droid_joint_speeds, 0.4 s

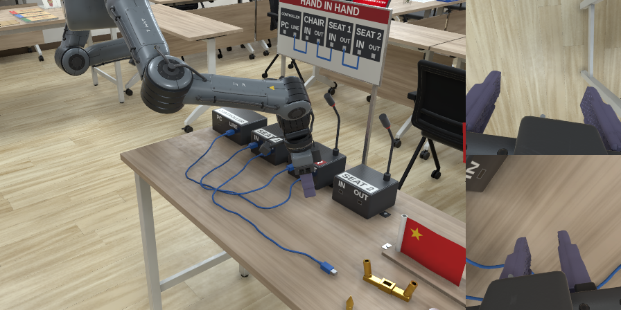R joints 0 57 -7 85 -63 -35 98, 425 -540 94, 23 -9 -97, -40 -92 -1, 34. L joints -26 -8 12 127 63 -91 -77, 249 350 105, 18 0 -98, 0 -100 0, 94. Torso joints 541. Camera -133 -1447 740, 32 83 -46, 93 -36 0

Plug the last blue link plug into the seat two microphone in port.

[-0.26, 0.04, 0.28, -0.19, 0.19, -0.07, 0.44, 0.64, 0.00, 0.00, 0.00, 0.00, 0.00, 0.00, 0.00, 0.00, 0.000]
